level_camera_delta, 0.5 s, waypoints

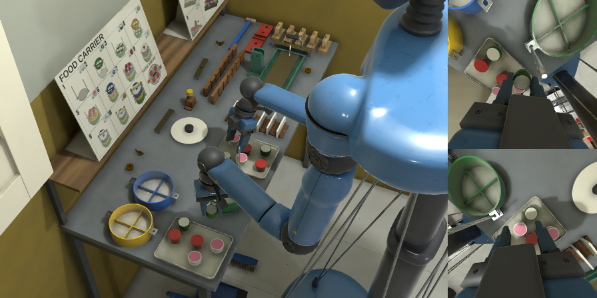R 40 1392 1276, -21 97 -15, -55 1 84, 54. L -37 1386 1002, -1 100 -1, 98 1 18, 37. Base. Camera 2315, 0 74 67, 100 0 0

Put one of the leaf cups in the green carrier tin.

R600531538515515477500 L551494580500500498498 B500500500
